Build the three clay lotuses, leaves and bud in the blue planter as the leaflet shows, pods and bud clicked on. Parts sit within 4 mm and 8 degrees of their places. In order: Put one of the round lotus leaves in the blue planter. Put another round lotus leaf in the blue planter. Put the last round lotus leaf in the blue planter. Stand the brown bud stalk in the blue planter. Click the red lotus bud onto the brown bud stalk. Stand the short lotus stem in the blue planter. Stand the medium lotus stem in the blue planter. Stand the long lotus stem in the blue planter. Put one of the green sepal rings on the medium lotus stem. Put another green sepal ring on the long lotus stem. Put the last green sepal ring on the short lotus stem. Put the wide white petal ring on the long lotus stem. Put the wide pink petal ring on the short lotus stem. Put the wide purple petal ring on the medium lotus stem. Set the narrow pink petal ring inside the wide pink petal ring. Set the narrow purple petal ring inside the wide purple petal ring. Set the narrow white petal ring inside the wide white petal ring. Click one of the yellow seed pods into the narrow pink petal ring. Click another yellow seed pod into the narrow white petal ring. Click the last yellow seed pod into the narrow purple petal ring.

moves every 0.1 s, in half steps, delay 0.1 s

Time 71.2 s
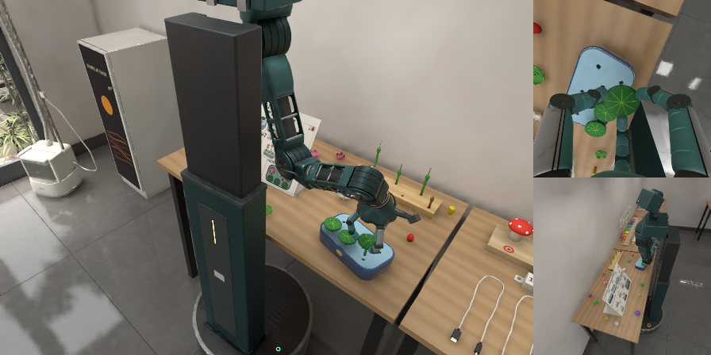C537 R570678414500600500416501446047t500467652i528516651m472516652e519642455

Ri489491495m512491495
R500504502i489491496m512491495
R500508502i489491496m512491495
R500510502i489491496m512491495
R500510502i489491496m511491495
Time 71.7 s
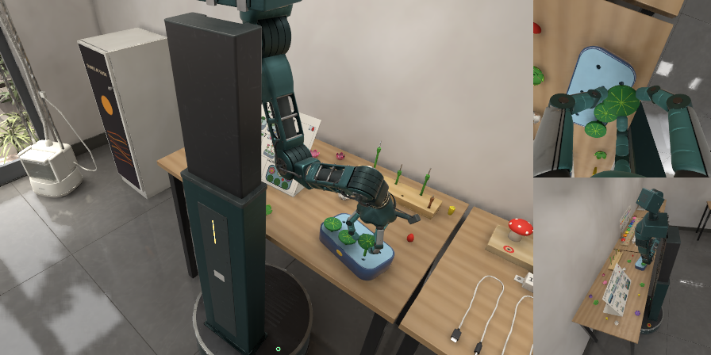C537 R570679414500600500416501446047t500467652i528516652m472516652e519642455

R500512502i489491496m511491496
R500512500i489491496m511491496
R500512500i489491496m511490496
R500510500i489491495m511490495
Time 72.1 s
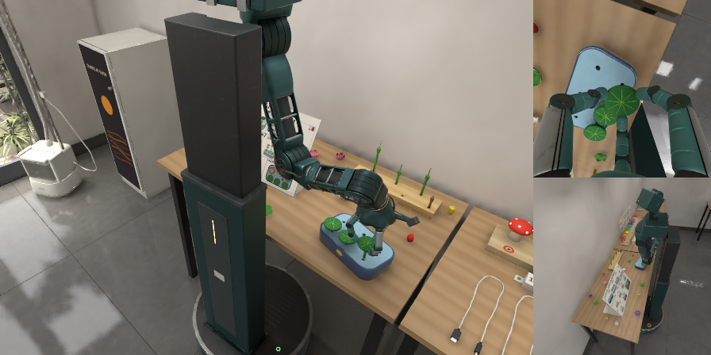C537 R570682414500600500416501445048t500467652i528516652m472516652e519642456

R498510500i489491496m511490495
R498510500i489491496m511490495
R500512500i489491496m511490496
R500512502i489491496m511490496
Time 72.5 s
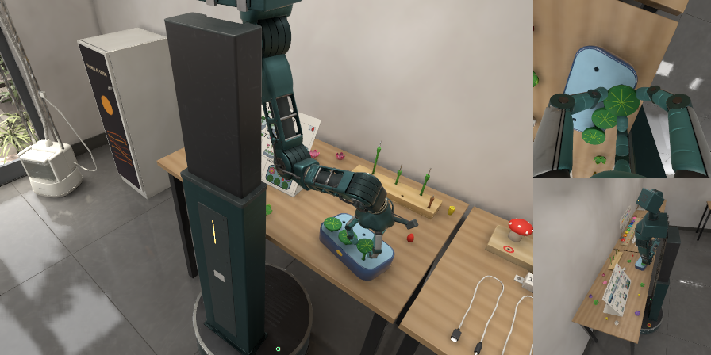C537 R570684414500600500416501446047t500467652i528516652m472516652e518643456

R500512502498500502500i489490495m511490495
R500510500i489490496m511490495
R500510500i489490496m511490495
R500510500i489490496m511490495
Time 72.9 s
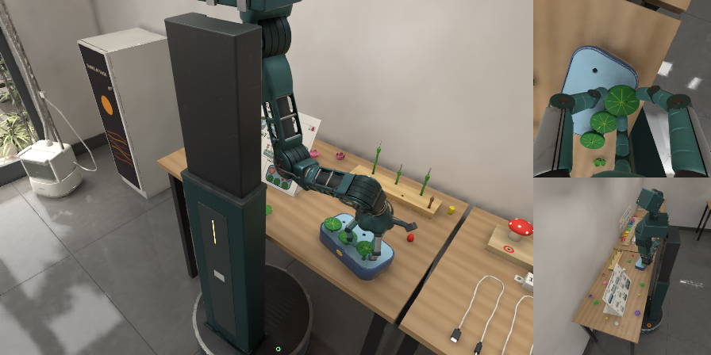C537 R570687414499600500416499446047t500467652i528516652m472516652e518643457

R500512500i489490495m511490495
R500512500i489490495m511490495
R500510500i489490495m511490495
R500508500i489490495m511490495
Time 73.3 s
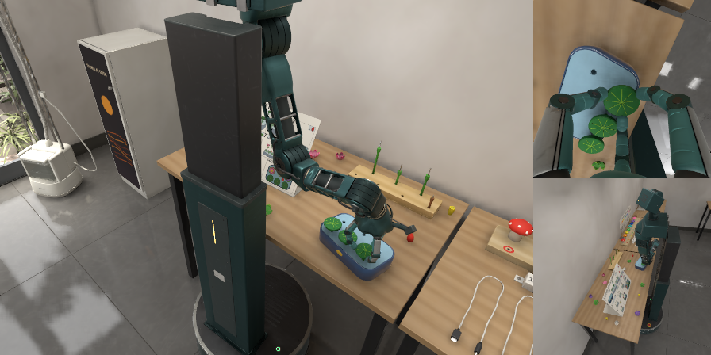C537 R570689414499600500416499446047t500467652i527516652m472516652e518643457

R500506500i489490495m511490495
Ri490490495m511490495
Ri490490496m511490496
Ri490490496m511490496
Rt500509497i492492497m508492497
R500500500t500503499i497497499m503497499
R500498500t500499500i501500500m499500500
Rt500499500i501501500
Rt500498500i502501500m499501500
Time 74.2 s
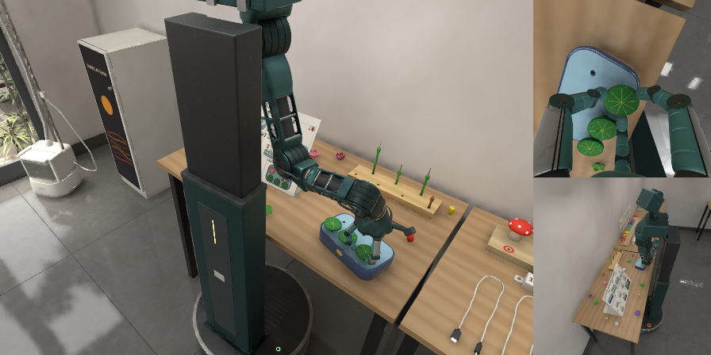C537 R570690414499600500416499446051t500465652i529517652m471517652e518643458

R500494500t500498500i502501500m498501500
R500484502t500495500i504502500m495503500
R502470504i504503500
R508462508
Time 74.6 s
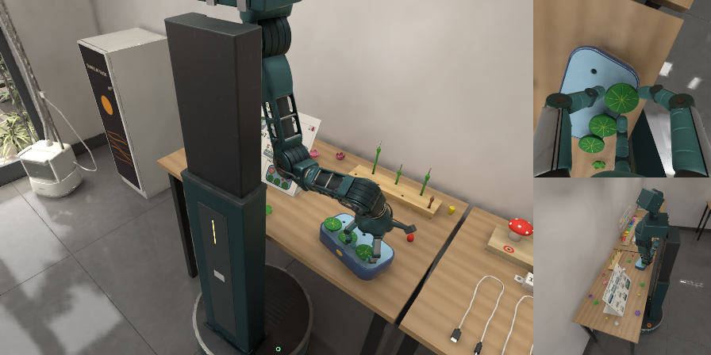C537 R571687414499600500416499446059t500461652i532519652m467519652e518643457

R523462517500502500500m498501500
R537468531500504500500i501501500
R556478548502506500500
R572486562502508500500
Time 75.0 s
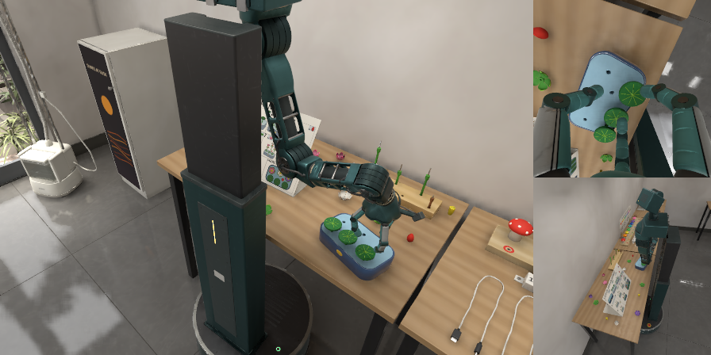C537 R578680421499600500415500448063t500460652i534520652m466520652e522642459

R580490567500510500500
R583494571500510498500
R585496571500510498500
R585498571500510498500
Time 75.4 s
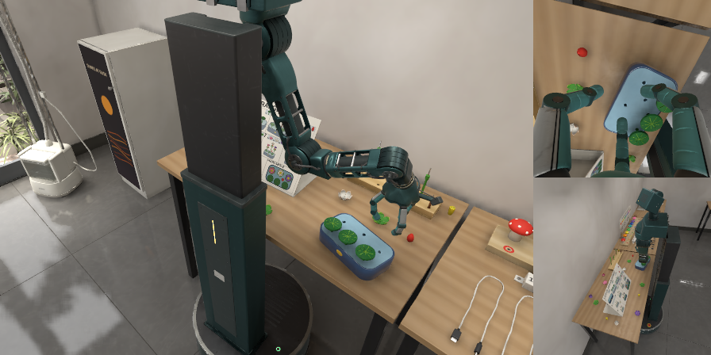C537 R596678436499600500411499454063t500460652i534520652m465520652e529641463

R583498571500510498500
R583500571500512498500
R583500571500512500500
R583500571500510500500
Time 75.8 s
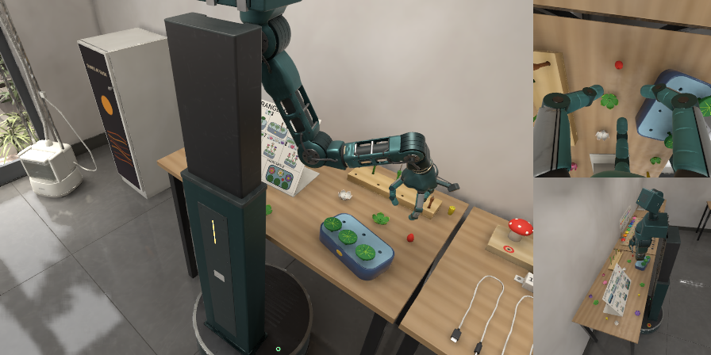C537 R614678451499600500407499462063t500460652i534520652m465520652e539638468

R583502571500510498500
R583504571502510498500
R580504569502510498500
R576506565500510498500
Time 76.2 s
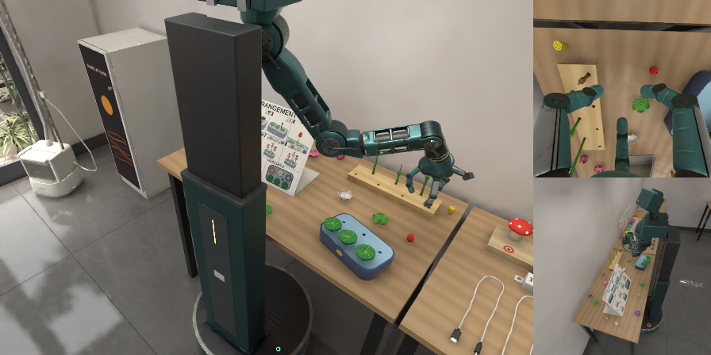C537 R632679466499600501405499469063t500460652i534520652m465520652e552631473

R562510554500510498500
R548512542500508498500
R529514525
R512514512500502498500
